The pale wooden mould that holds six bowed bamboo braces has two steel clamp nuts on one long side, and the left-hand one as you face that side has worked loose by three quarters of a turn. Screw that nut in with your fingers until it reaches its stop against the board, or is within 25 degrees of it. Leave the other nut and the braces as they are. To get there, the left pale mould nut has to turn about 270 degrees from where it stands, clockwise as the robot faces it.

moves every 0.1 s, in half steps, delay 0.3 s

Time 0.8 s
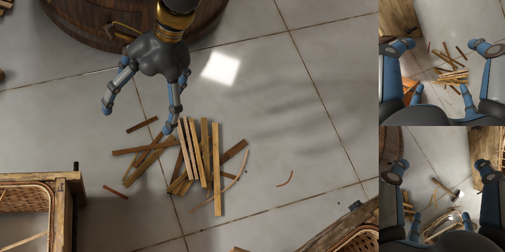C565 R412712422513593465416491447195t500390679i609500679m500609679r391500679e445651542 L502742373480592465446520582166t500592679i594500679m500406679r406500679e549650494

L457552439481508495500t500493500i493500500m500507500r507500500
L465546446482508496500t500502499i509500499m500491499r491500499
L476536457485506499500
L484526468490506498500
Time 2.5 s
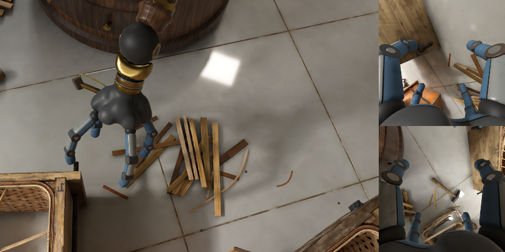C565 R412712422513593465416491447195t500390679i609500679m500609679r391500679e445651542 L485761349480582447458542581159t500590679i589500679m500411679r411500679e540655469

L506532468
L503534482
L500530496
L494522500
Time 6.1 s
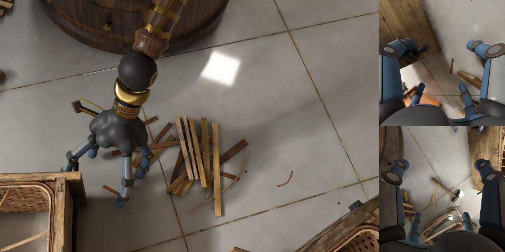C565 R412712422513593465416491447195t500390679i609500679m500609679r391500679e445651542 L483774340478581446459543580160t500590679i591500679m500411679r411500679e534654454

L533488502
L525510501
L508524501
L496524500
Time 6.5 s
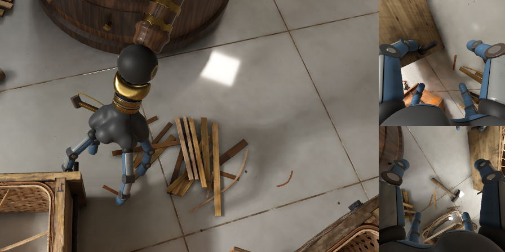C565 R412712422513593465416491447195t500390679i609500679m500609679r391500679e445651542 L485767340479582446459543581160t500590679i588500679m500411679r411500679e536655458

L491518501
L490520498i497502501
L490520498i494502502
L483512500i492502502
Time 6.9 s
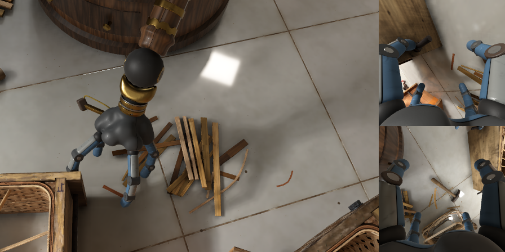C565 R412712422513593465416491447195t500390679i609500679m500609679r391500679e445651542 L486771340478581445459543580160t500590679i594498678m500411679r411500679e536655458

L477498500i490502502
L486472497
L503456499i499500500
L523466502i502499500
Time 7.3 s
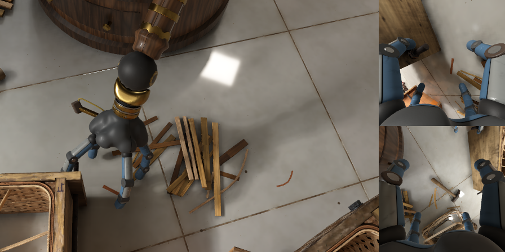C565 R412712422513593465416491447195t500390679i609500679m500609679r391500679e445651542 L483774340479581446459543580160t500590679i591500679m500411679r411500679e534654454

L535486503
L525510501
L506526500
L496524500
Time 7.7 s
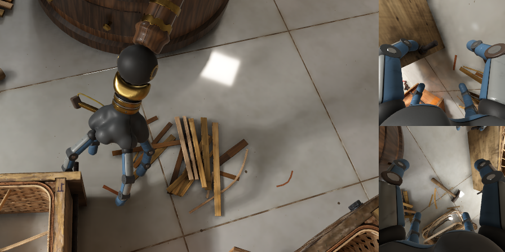C565 R412712422513593465416491447195t500390679i609500679m500609679r391500679e445651542 L485767340479582446459543581160t500590679i588501679m500411679r411500679e536655458

L491516501i499500500
L492514499
L493512497i497503501
L488502498i496504502
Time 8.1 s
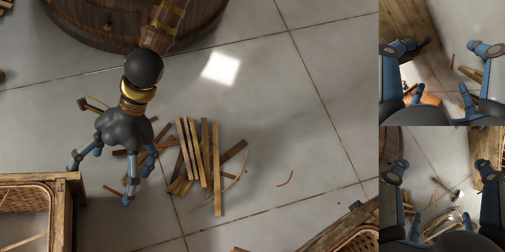C565 R412712422513593465416491447195t500390679i609500679m500609679r391500679e445651542 L486770340478581445459543580160t500590679i592498678m500411679r411500679e536655457

L487486501i493503502
L496460516
L508446531i499500500
R501498503 L513448539i501499500
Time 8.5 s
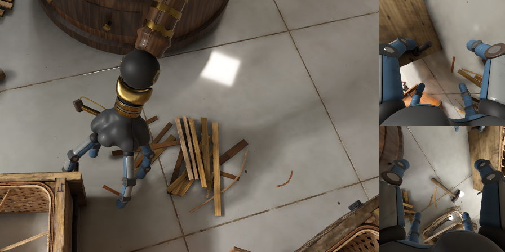C565 R412712422513593465416491447195t500390679i609500679m500609679r391500679e445651542 L484771340478581445459543580160t500590679i591501679m500411679r411500679e535655456

L514460542
L508478529
L503492510
hold
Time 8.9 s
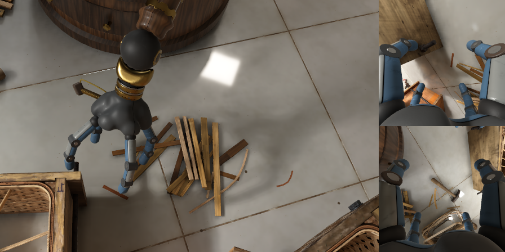C565 R412712422513593465416491447195t500390679i609500679m500609679r391500679e445651542 L486761347479582446459543581160t500590679i589501679m500411679r411500679e539655466

hold
L504484518t500503500i504500500m500497500r497500500
L507468539t500508500i509500500m500491500r491500500
L510454559t500512500i514500500m500486500r486500500
L513444569t500515500i517500500m500483500r483500500
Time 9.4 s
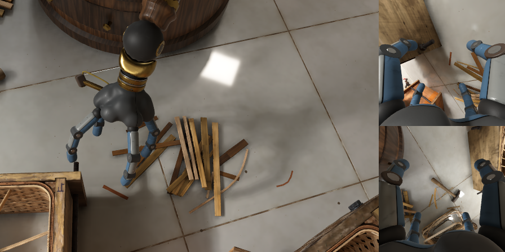C565 R412712422513593465416491447195t500390679i609500679m500609679r391500679e445651542 L486759349479582446459543580160t500590679i589500679m500411679r411500679e541654471

L513446567i512500499
L510456557
L505466543t500504500
L504476529t500502500i501500500
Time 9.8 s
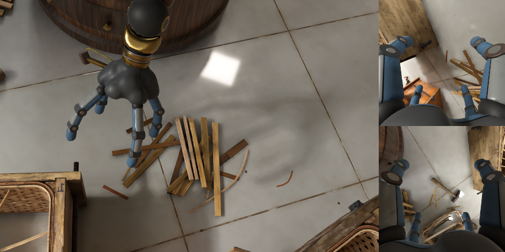C565 R412712422513593465416491447195t500390679i609500679m500609679r391500679e445651542 L489750361479582446459543581186t500602679i604500679m500397679r397500679e546652485

L503486516
hold
hold
hold
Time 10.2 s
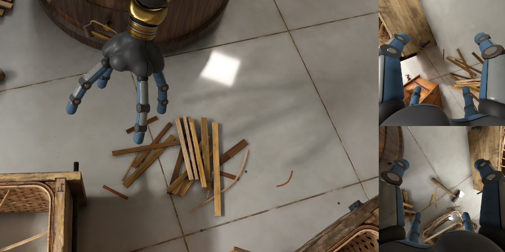C565 R412712422513593465416491447195t500390679i609500679m500609679r391500679e445651542 L490742371479581446459543580195t500610679i609500679m500391679r391500679e550649495

hold
hold
hold
hold
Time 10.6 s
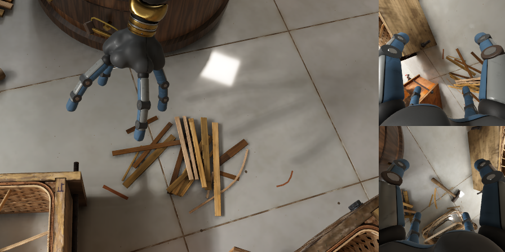C565 R412712422513593465416491447195t500390679i609500679m500609679r391500679e445651542 L490742371479581446459543580195t500610679i610500679m500391679r391500679e550649496

hold
hold
hold
hold
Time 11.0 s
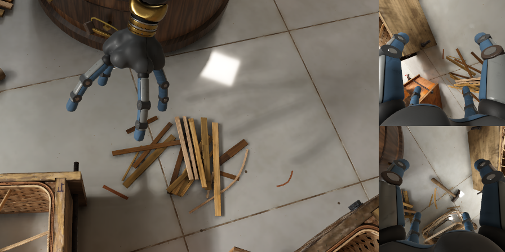C565 R412712422513593465416491447195t500390679i609500679m500609679r391500679e445651542 L490742371479581446459543580195t500610679i610500679m500391679r391500679e550649496

done
